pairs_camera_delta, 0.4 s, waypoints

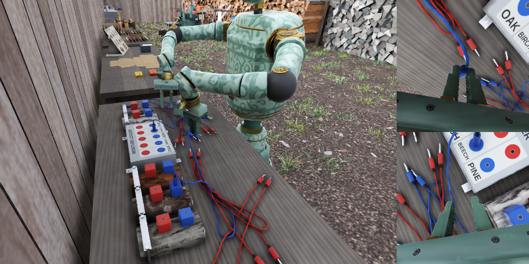R -152 -127 1096, 0 100 8, -100 1 -7, 28. L -13 -6 882, 10 79 61, -75 -34 57, 12. Base. Camera 578, 0 -86 -51

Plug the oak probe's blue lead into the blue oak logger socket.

R: position x=-28 y=-47 z=+79 rotation rx=+18.8 ry=-18.7 rz=-6.3 | L: position x=-64 y=-15 z=-24 rotation rx=-15.4 ry=+1.1 rz=+20.7 grip=-12 | base forward=+0 left=+0 turn_left=+0.0
